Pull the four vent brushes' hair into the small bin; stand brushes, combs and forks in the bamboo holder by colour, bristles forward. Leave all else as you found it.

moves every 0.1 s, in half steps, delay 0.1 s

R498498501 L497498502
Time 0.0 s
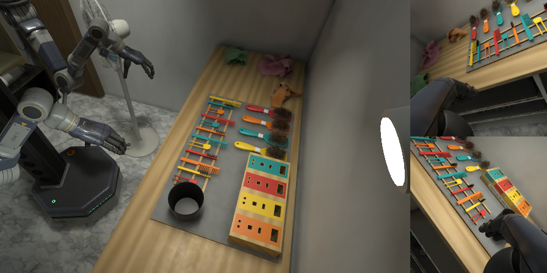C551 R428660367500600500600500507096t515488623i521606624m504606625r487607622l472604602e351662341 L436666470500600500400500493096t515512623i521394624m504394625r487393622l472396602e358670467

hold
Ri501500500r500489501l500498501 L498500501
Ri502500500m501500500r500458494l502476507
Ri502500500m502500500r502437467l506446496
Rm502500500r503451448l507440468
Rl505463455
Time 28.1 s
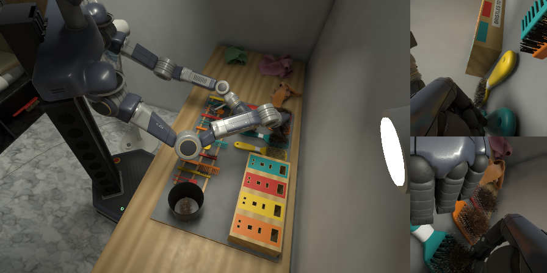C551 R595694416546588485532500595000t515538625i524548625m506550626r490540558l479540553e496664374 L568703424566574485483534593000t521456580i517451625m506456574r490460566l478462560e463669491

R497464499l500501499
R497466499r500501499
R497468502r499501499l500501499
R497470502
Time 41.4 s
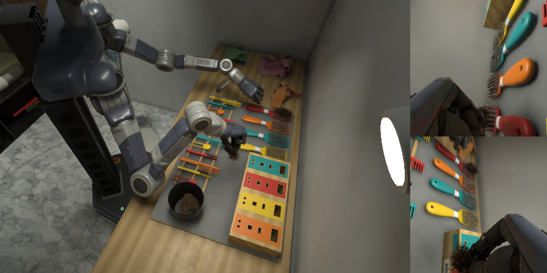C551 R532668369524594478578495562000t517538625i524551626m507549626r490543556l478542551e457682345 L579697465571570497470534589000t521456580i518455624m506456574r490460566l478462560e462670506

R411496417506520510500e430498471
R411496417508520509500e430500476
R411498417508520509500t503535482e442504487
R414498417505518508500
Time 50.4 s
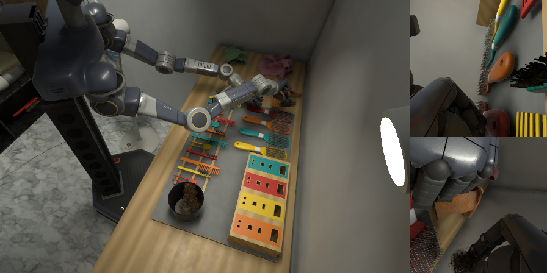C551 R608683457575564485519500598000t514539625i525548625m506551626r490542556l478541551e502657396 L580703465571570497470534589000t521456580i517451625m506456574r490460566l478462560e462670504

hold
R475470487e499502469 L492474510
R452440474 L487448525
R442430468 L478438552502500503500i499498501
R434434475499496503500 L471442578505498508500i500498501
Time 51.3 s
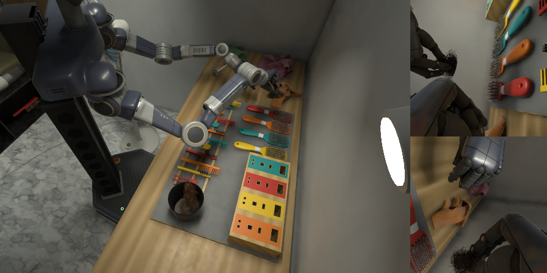C551 R583666455570571493508502600000t514539625i525548625m506551626r490543556l478541551e500659381 L572685490565576503465526590000t521456580i517453624m506456574r490460566l478462560e457666525

R393496563497468528500e510486520 L467448597514492522500
R393498563497468528500e511484524 L466446595516492525500
R393498563496468531500 L465444594516492525500
R393498566496468531500 L468448587515490524500
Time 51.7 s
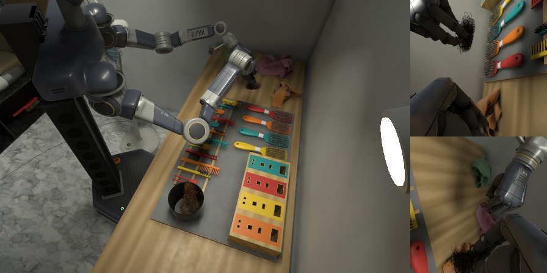C551 R560666469554584505484504599000t514539625i525547625m506551626r490543556l478541551e502656386 L564674512550585515456509590000t521456580i517453624m506456574r490460566l478462560e457654535

R394498565498468530500 L480468553510494515500
R403498560498470527500
R440498536498482515500 L499498498
Ri493484492
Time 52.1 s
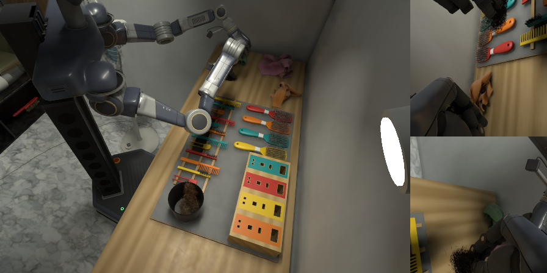C551 R537666483533593513461501592000t513539625i525547625m506551626r490543556l478541551e502655395 L560669522541588522453500588000t521456580i517453624m506456574r490460566l478462560e458649536

R496498498501500502500
hold
Ri493483491
hold
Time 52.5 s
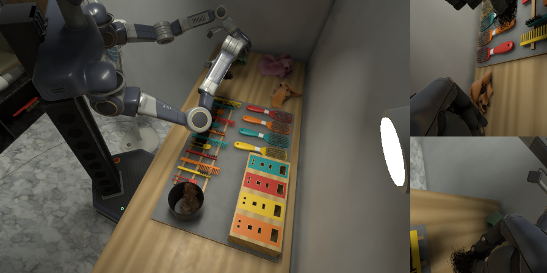C551 R537666483532594513461500592000t513539625i524548625m506551626r490543556l478541551e502655395 L560669522541588522453500588000t521456580i517453624m506456574r490460566l478462560e458649536

L498500497
Ri493484492
hold
hold
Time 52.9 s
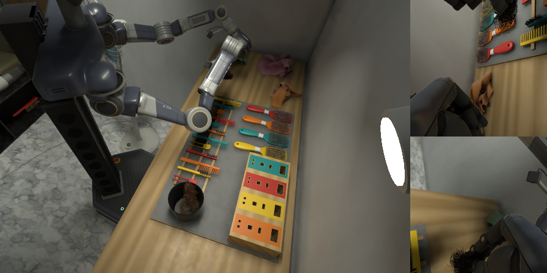C551 R537666483532594514461500592000t513539625i524547625m506551626r490543556l478541551e502655395 L561669522541588522453500588000t521456580i517453624m506456574r490460566l478462560e458649536

hold
B500500498
B500500493
B500501486
B501502478
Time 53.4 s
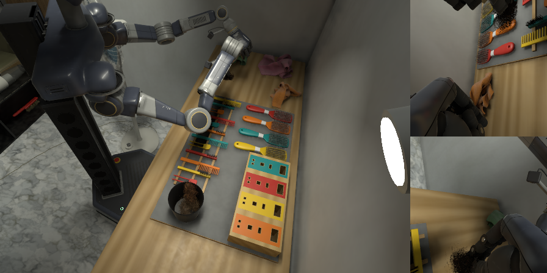C551 R537666480532594513463500593000t513539625i524547625m506551626r490543556l478541551e501655393 L562669519542588521455500589000t521456580i517453624m506456574r490460566l478462560e460649535

B501502470
B501502463
B501503457
B501503451
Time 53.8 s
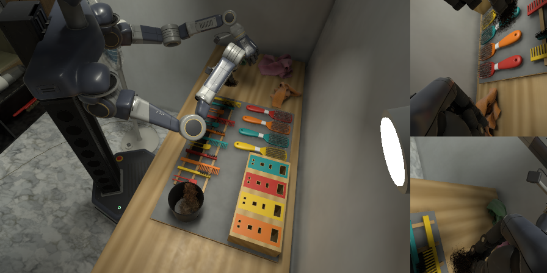C551 R542666465534594509473500596000t513539625i524548625m506551626r490543556l478541551e496655382 L571669501544588516465500594000t521456580i517453624m506456574r490460566l478462560e471649528

B501503445
B502504439
B502505434
B502504430
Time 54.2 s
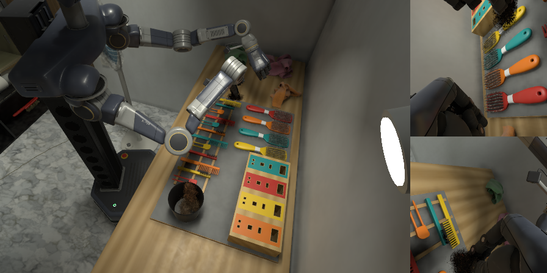C551 R544666439535594503492500600000t513539625i524548625m506551626r490543556l478541551e484655367 L579669469546588508483500599000t521456580i517453624m506456574r490460566l478462560e486649515

B502504427
B502505424
B502505421
B502505420
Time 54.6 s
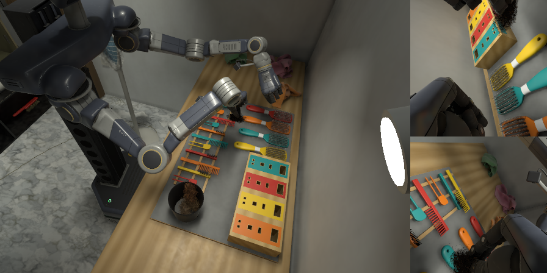C551 R541666407534594494516500599000t514539625i524548625m506551626r490543556l478541551e465655350 L582669427547588497507500600000t521456580i517453624m506456574r490460566l478462560e502649494

B502505419
B502505419
B502505420
B502505421
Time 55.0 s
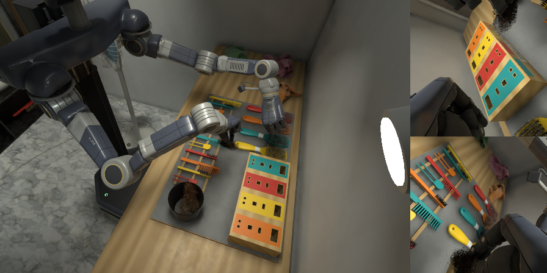C551 R529666374532594486540500592000t514539625i525548625m506551626r490543556l478541551e441655338 L574669383544588485532500595000t521456580i517453624m506456574r490460566l478462560e513649468

B502505423
Ri493483491 B502505426
B502504429
B502504433
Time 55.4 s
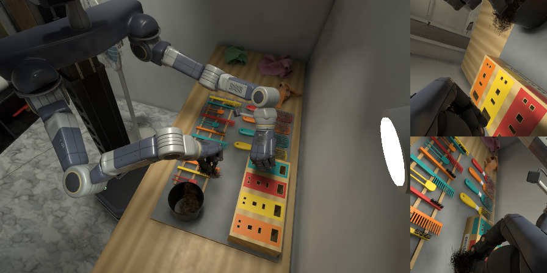C551 R511666347528594479560500580000t514539625i525548625m506551626r490543556l478541551e418655333 L557669346540588475553500585000t521456580i517453624m506456574r490460566l478462560e518649442

B501504437
B501504443
B501503449
B501503455
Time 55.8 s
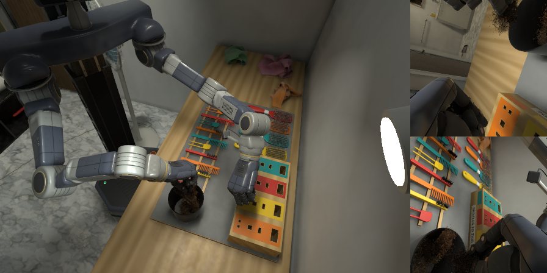C551 R493666330524594474573500568000t514539625i525548625m506551626r490543556l478541551e398655332 L538669320535588469567500574000t521456580i517453624m506456574r490460566l478462560e517649422

B501503461
B501502468
B501501475
B501501483
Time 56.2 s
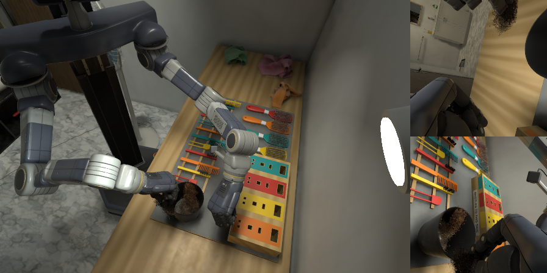C551 R481666321521594472580500560000t514539625i525548625m506551626r490543556l478541551e388655334 L525669307531588465575500567000t521456580i517453624m506456574r490460566l478462560e514649410

B500501490
hold
L499498503
hold
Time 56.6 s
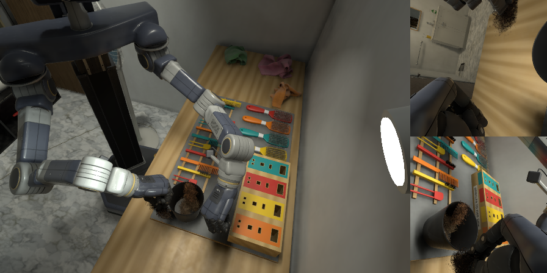C551 R479666320520594472581500558000t514539625i525548625m506551626r490543556l478541551e386655334 L523669305530588465576500565000t521456580i517453624m506456574r490460566l478462560e514649409

hold
hold
R517508515 L518502550503494505500
R537518531500498500500 L536504598506490510500
R545524538 L546506617508488512500
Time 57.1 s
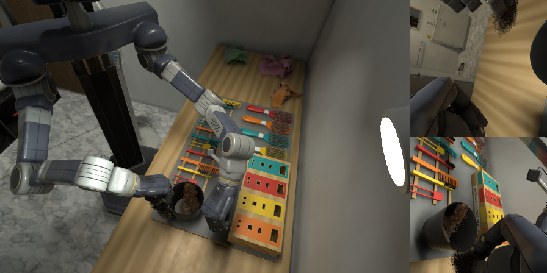C551 R482668322520594472581500559000t514539625i525548625m506551626r490543556l478541551e389656335 L525670312529590467574501568000t521456580i517452624m506456574r490460566l478462560e518653416

R544524536500498500500 L544506617509488513500
R538526530500498500500 L542508613510488512500e526528574
R532530524500498500500 L541506612510488512500e521522574
R521534518 L542506613510488512500
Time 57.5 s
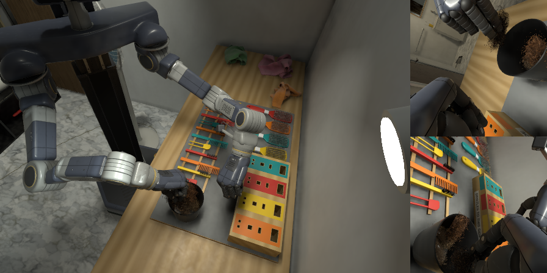C551 R492674329520594472580501560000t514539625i525548625m506551626r490543556l478541551e395658338 L535671337524594475567503574000t521456580i517452624m506456574r490460566l478462560e524661433

R508538509 L543506615510488512500
R500538504 L544508614510490512500
R498534501 L542508613510490512500
R498520501 L541506612510488512500
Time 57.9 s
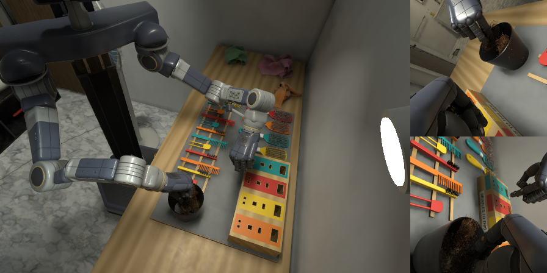C551 R494682331520594472580501560000t514539625i525548625m506551626r490543556l478541551e395662340 L545673363517597482560504580000t521456580i517452624m506456574r490460566l478462560e525666448

R497506502 L541506612510488512500e504504562
L542506613509488513500
L543506612510488512500
L541504609509488511500e502484563
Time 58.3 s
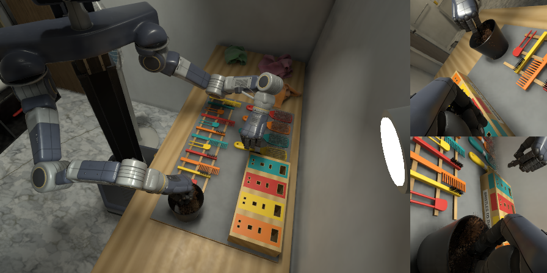C551 R494684331520594472580501560000t514539625i525548625m506551626r490543556l478541551e394663340 L554675388508599490552505585000t521456580i517452624m506456574r490460566l478462560e525667462

R497498499 L541506609509488511500e505466582
L541506612509490511500e505456582
L541506612509490513500e501458568
L542506611509488513500e500454559
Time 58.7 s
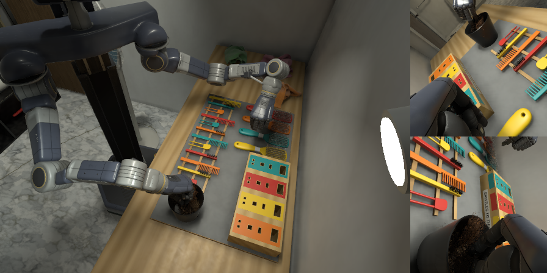C551 R494684331520594472580501560000t514539625i525548625m506551626r490543556l478541551e394663340 L563677413500600497544503590000t521456580i517452624m506456574r490460566l478462560e525659479

L541506609509488511500e500456548
L541504609509488511500e500452540
L537504602509490511500e503456524
L522502564506494506500e504472510
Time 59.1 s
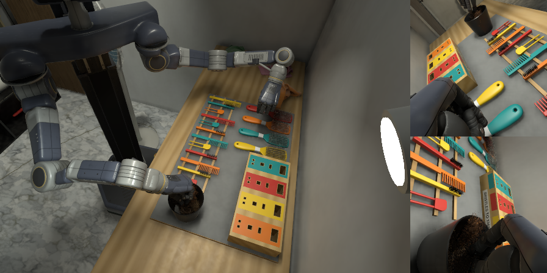C551 R494684331520594472580501560000t514539625i525548625m506551626r490543556l478541551e394663340 L573678438490599503536501593000t521456580i517452624m506456574r490460566l478462560e524650489

Le503492498
hold
L496498498
hold
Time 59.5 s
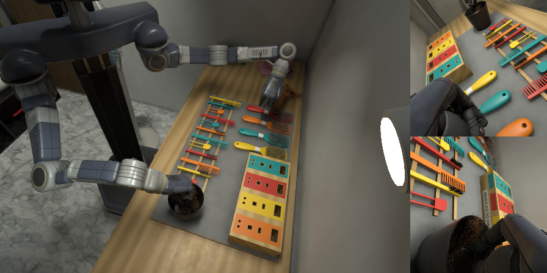C551 R494684331520594472580501560000t514539625i525548625m506551626r490543556l478541551e394663340 L575679443488599504534500594000t521456580i517452624m506456574r490460566l478462560e525649489

hold
R497498502
R496498500
hold
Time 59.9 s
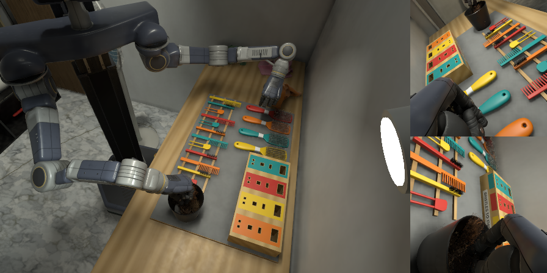C551 R494684331520594472580501560000t514539625i525548625m506551626r490543556l478541551e394663340 L575679443488599504534500594000t521456580i517452624m506456574r490460566l478462560e525649489

hold
hold
Lt500500502i500497501m500500501
Lt499501515i499482504m499500511
Lt497517537i501463505m499491532
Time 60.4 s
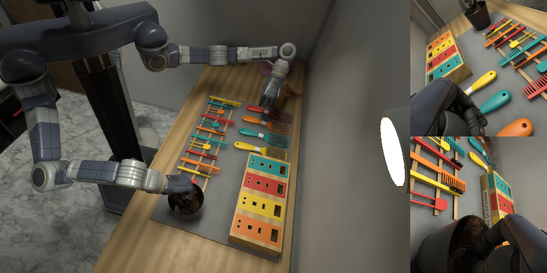C551 R494684331520594472580501560000t514539625i525548625m506551626r490543556l478541551e394663340 L575679443488599504534500594000t521456585i517447626m506457577r490460566l478462560e525649489

Lt495545540i502457501m499462546
Lt496550525i505466497m501441536l501499499
Lt497537507i505478496m501449517
Lt499518498i505485496
